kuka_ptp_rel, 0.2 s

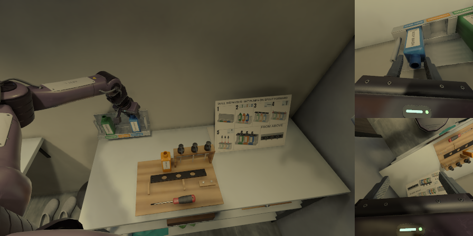R joints -7 146 27 104 -83 56 126, 414 -302 598, 0 0 -100, 0 100 0, 110. L joints 85 52 -110 67 -48 -1 111, 630 406 203, 34 2 -94, -5 100 0, 46. Torso joints 922. Base. Head 16 47. Camera 133 22 813, 65 19 -73, 28 -96 0

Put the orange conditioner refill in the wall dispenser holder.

R: PTP_REL {A1 0.04, A2 -0.04, A3 -0.06, A4 0.00, A5 -0.02, A6 -0.01, A7 -0.07}
L: PTP_REL {A1 0.01, A2 0.16, A3 0.07, A4 0.22, A5 0.09, A6 -0.10, A7 0.06}
